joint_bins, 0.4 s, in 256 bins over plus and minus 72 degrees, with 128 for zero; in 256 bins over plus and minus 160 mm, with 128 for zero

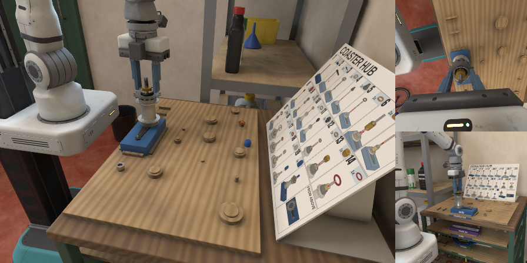R joints 17 -1 124 0 57 81, 406 -105 1011, 0 0 -100, 99 -13 0, 40. Torso joints 431. Camera 618 -668 1241, -11 84 -52, 99 16 4

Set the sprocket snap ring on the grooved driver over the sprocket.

129 129 128 129 127 126 82 128
